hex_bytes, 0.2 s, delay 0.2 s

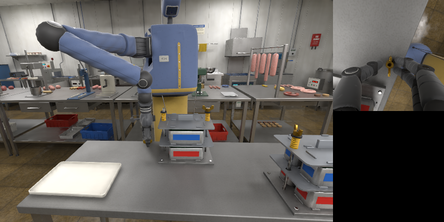R -120 462 857, -1 100 1, -17 -1 99, 28, tips 0 -26 177, 15 25 178, -15 24 178. Base. Camera 485, -1 31 95, 100 2 0

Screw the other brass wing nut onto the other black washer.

800800800800800800EAC8008277FF8007E38008007D1800800800800
